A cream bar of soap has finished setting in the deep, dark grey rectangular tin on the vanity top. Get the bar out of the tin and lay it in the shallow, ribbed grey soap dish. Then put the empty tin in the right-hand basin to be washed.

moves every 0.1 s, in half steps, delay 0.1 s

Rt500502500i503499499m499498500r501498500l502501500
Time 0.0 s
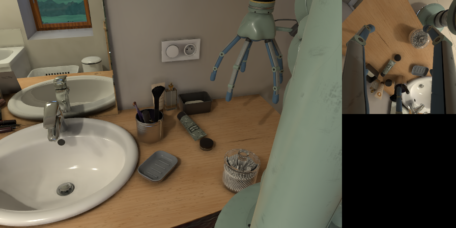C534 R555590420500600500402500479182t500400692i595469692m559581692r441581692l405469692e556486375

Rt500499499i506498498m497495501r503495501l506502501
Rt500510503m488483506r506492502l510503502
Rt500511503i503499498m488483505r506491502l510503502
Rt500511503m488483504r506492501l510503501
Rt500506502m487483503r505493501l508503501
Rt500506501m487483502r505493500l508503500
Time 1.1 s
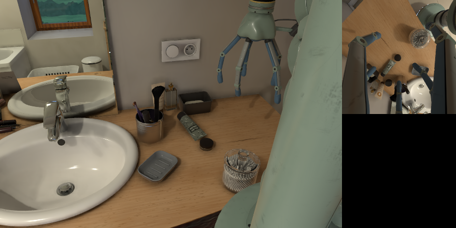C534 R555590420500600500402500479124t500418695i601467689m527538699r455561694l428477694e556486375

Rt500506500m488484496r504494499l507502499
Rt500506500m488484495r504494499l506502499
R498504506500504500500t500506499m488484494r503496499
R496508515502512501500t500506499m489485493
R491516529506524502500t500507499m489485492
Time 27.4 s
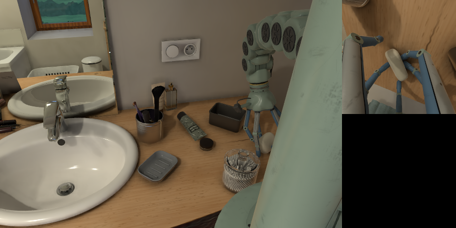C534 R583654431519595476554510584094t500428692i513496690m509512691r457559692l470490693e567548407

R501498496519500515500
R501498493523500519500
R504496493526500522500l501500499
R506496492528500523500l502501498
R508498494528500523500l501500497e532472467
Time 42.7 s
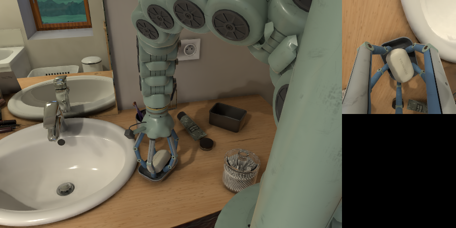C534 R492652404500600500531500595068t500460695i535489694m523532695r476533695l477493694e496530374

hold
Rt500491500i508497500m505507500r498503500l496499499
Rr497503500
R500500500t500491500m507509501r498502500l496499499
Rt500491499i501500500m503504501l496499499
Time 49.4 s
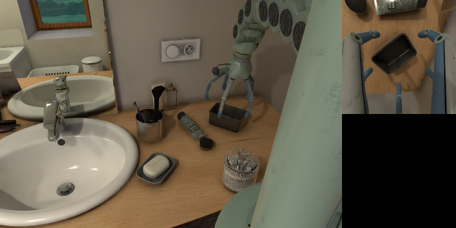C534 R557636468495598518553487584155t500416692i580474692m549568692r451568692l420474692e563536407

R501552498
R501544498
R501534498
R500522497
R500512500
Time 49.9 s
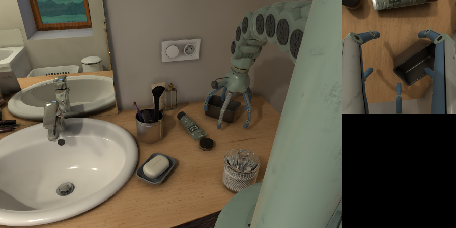C534 R557647468496598519553486584155t500416692i580474692m549568692r451568692l420474692e563544408

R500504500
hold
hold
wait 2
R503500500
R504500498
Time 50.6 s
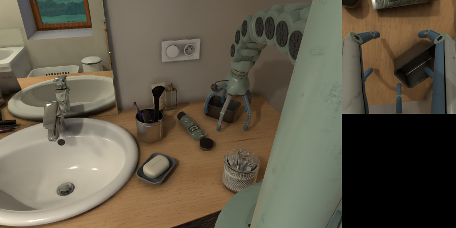C534 R557649468496598519553486584155t500416692i580474692m549568692r451568692l420474692e563545408

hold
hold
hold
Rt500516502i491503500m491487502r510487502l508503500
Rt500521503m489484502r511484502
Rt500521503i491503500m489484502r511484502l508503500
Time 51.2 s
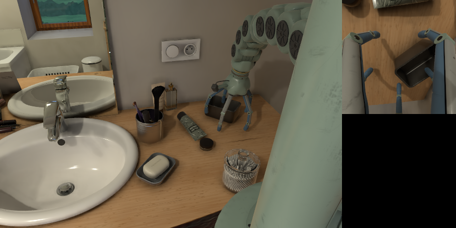C534 R558649468496598519553486584149t500420692i578475692m548565693r453565692l421474692e563545408

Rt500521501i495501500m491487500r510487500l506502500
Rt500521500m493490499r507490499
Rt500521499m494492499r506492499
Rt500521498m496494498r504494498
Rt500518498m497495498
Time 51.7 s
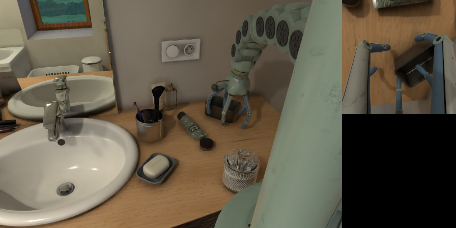C534 R558649468496598519553486584088t500457695i569478692m532544693r468543693l432478692e563545408

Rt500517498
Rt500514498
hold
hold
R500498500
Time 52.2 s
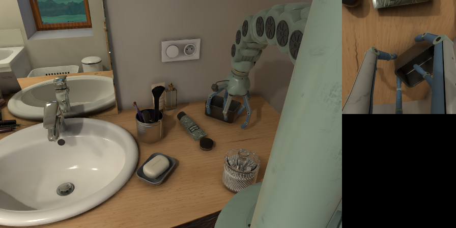C534 R558649468496598519553486584063t500483692i569478692m528539691r471539692l432478692e563545408

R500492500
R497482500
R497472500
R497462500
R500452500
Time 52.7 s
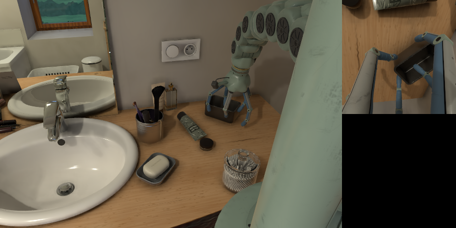C534 R558645468496598519553486584063t500484691i569478692m528539691r471540692l432478692e563542408

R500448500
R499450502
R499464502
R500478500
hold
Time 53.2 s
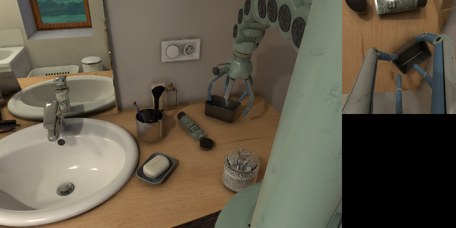C534 R557634468496598519553486584063t500484691i569478692m528539691r471540692l432478692e562533406

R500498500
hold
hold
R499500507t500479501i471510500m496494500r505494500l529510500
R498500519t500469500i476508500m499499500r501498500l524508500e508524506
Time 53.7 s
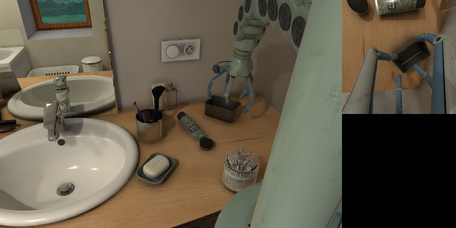C534 R557632468496598519553486584063t500484691i569478692m528539691r471540692l432478692e562533406

R493500533503500500500t500468500i487504500m503504500r497504500l513504499
R493498546506502502500t500477499i508498499m508511500r492511500l492497499
R492498551506502502500t500482500i515495500m510514500r490514500l485495500
R493502549506502502500t500483500i517495500m510514500r490514500l483495500
R494502536t500483500i517495500m510514500r490514500l483495500
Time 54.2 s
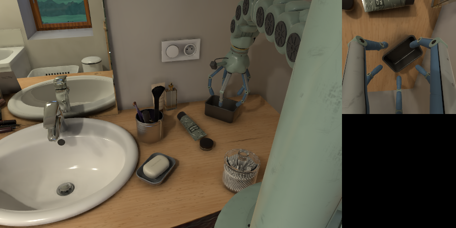C534 R556632476495598520554485583097t500445692i552483692m532544691r468544692l448483691e563542411

R494500523503500500500t500483500i516495500m510514500r490514500l484495500
R500502513t500484500i515495500m509513500r491513500l485495500
hold
R501502498
Rt500500499
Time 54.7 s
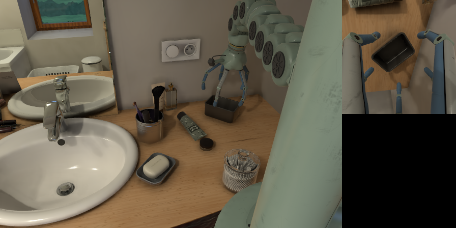C534 R555632484495597523554483582154t500416692i579474692m549567692r451567692l421474692e562551414

hold
hold
R500508500
R500518500
R500532500
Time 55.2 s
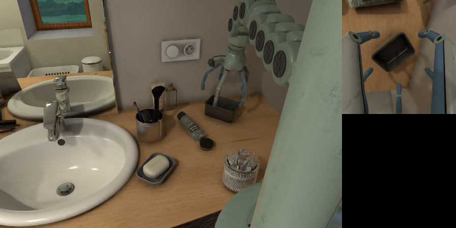C534 R555633483495597523554483582155t500416691i580474692m549568692r451568692l420474692e562551414

R500542500
R499550502503502500500
R499550502
R500544497
R500534500
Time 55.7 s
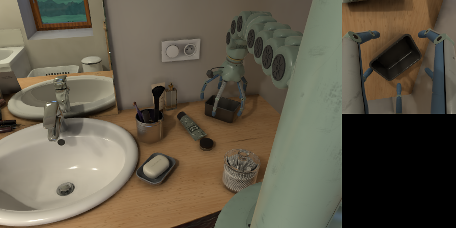C534 R555643483495597524555483582155t500416691i580474692m549568692r451568692l420474692e561557414

R500520500e495506503
R500512500e495494503
Re496490502
hold
hold
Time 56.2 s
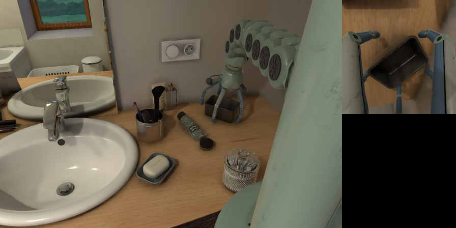C534 R555650483495597524555483582155t500416691i580474692m549568692r451568692l420474692e561558414

hold
hold
hold
Rt500519503i492503500m489485502r510487502l507502500
Rt500521503m489484502r511484502
Rt500521503i492502500m489484502r511484502l507502500
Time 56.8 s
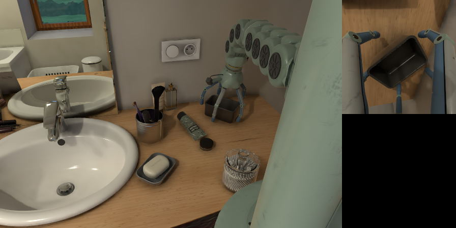C534 R555649483495597524555482582148t500420692i579474692m547565692r452565692l421474692e561558414

Rt500521501i495502500m491487500r509487500l504501500
Rt500521500m493490499r507490499
Rt500521499m494492499r506492499
Rt500521498m495493498r505493498
Rt500521497m493491498r506491498
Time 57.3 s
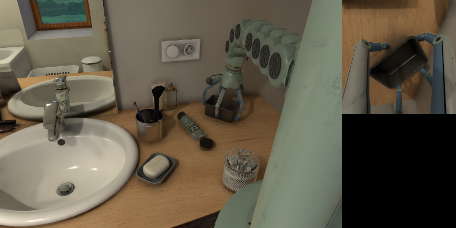C534 R555649483495597524555483582096t500451695i569478692m534546693r467546693l429477692e561558414

Rt500523497
Rt500524496
hold
Rm492489500
hold
R500498500
R500492500
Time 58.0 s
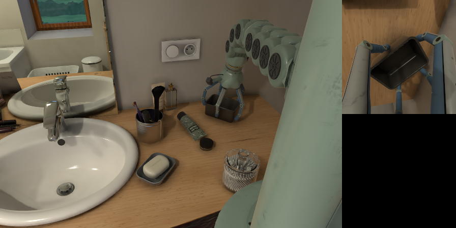C534 R555649483495597524555483582096t500453695i569478692m534547693r466546692l429477692e561558414

R500482500500498500500
R500472500
R500460500
R500450500
R500446500
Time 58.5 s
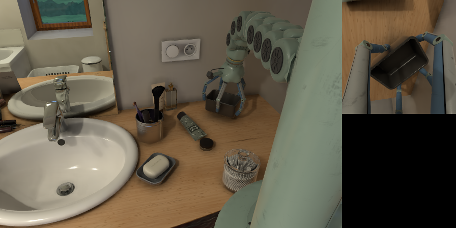C534 R555642483495597524554483582096t500453695i569478692m534547693r466546692l429477692e561553414

R500450500
R500464500
R500478500
R500490500
hold
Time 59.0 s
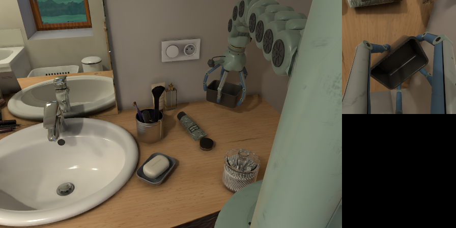C534 R555632483495597524554483582096t500453695i569478692m534547693r466546692l429477692e561546414

hold
hold
R495494488500498500500
R492490472500496500500
R487484450500494500500e501438467
R482482434499492502500
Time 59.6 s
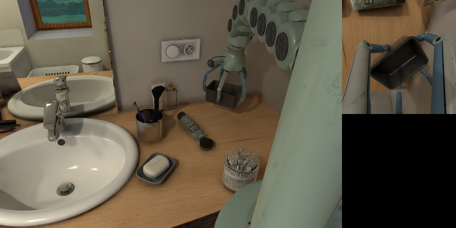C534 R554632482495597524554483583096t500453695i569478692m534547693r466546692l429477692e560540412

R479480418497490500500
R471476412497488500500
R467478408497488500500
R462478404497488500500
R452478401496488499500
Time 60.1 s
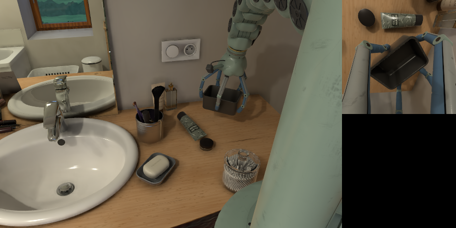C534 R548626459493597523546482587096t500453695i569478692m534547693r466546692l429477692e551520398

R442478401496486499500
R432480403497486500500
R425482402494486501500
R420484408496484499500
R415488415497484500500
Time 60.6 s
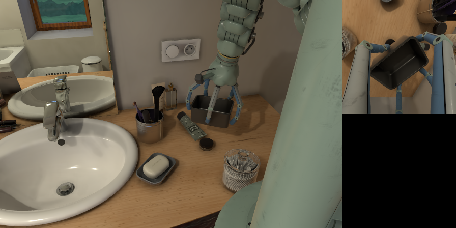C534 R535621435491597523537482591096t500453695i569478692m534547693r466546692l429477692e532505381

R409490415496484502500
R408492419494486501500
R403492426496486499500
R399496430497486500500
R398498435499484502500
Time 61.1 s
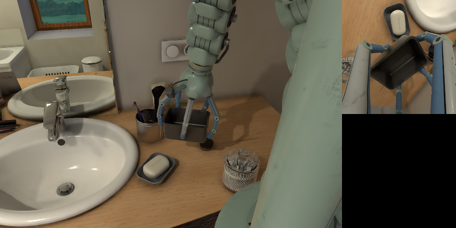C534 R510618411489597520523483596096t500453695i569478692m534547693r466546692l429477692e515499364

R396500441497484500500e426506442
R394502444497486500500e425512441
R391504450499486502500e431516446
R392506458500486503500e436520452
R389508465500486503500
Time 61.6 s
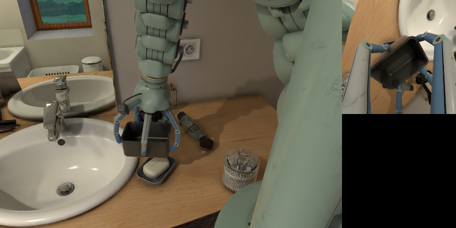C534 R482618394486597518510484598096t500453695i569478692m534547693r466546692l429477692e496501348

R386510471499486502500
R386510479497486503500
R385512486499486504500
R384516490500486503500
R383518494500486503500
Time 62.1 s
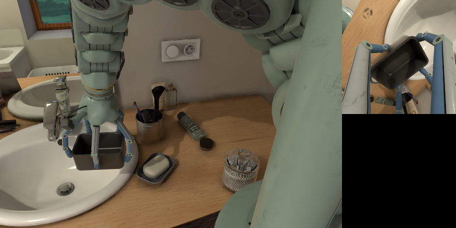C534 R454621387484597516499484599096t500453695i569478692m534547693r466546692l429477692e480510339

R382518504501486506500e471530551
R386522513499488507500e465530575
R394532522499488504500e462542578
R412542529501490506500e468560570
R434556533501494506500e478574562
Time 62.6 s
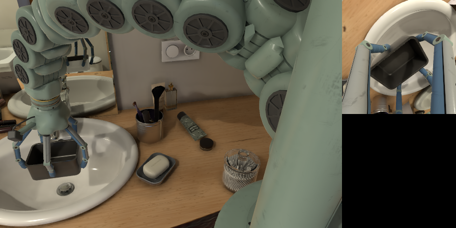C534 R421628386482598513486484598096t500453695i569478692m534547693r466546692l429477692e470521352

R456570534502496504500
R475584534
R488588534
R498588534500500503500
R496582536
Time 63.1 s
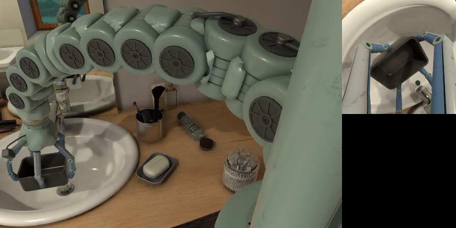C534 R409648394481597513482484597096t500453695i569478692m534547693r466546692l429477692e465543365

R499576536
R499572533
R500562528
R499554523
R502544520e498544506
